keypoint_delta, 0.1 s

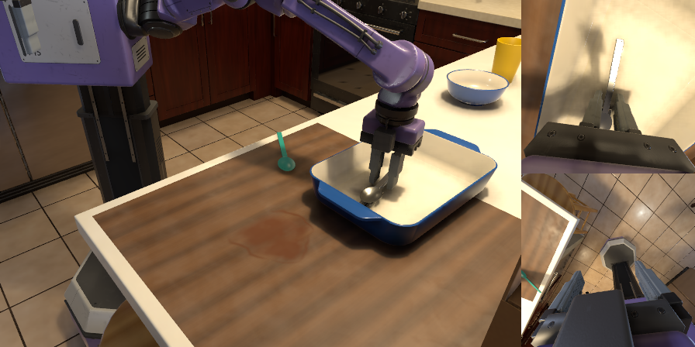R -431 208 716, 0 100 0, -99 0 10, 94. L 225 452 670, -1 100 -1, 81 0 -59, 24. Camera 1398, -1 55 84, 100 1 0

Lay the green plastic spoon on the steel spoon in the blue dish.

R500500500 L499499500
